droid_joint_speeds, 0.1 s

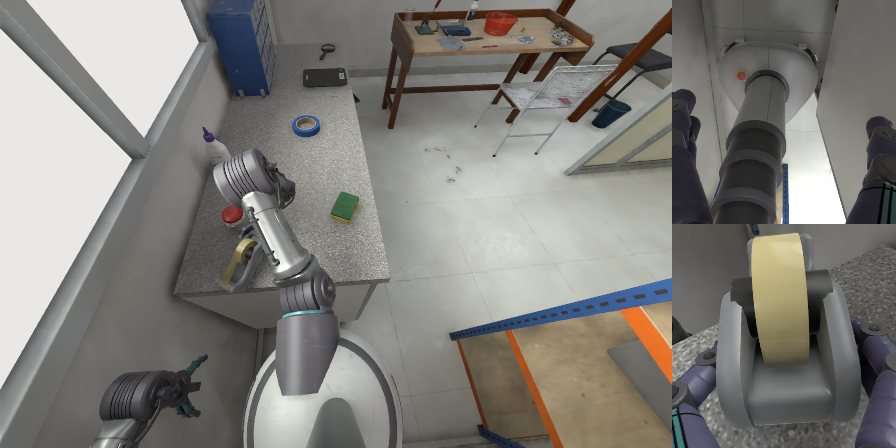R joints 152 38 -71 109 48 -97 -81, 175 -347 57, 47 80 -38, 86 -50 0, 51, tips 0 -30 96, 8 32 97, -8 32 96. L joints 108 2 77 97 107 76 1, 272 -48 6, 0 0 -100, 0 -100 0, 83, tips 0 50 96, 8 -49 97, -8 -49 97. Torso joints 241. Camera -25 -69 595, -4 -52 -85, -100 8 0

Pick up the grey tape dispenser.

[-0.10, -0.24, -0.12, 0.08, 0.09, -0.09, 0.51, 0.56, 0.000, 0.014, -0.017, 0.000, -0.010, -0.010, 0.000, -0.010, -0.010, 0.00, -0.01, 0.00, 0.00, 0.00, 0.00, 0.01, 0.00, 0.000, 0.000, 0.000, 0.000, 0.000, 0.000, 0.000, 0.000, 0.000, 0.000]
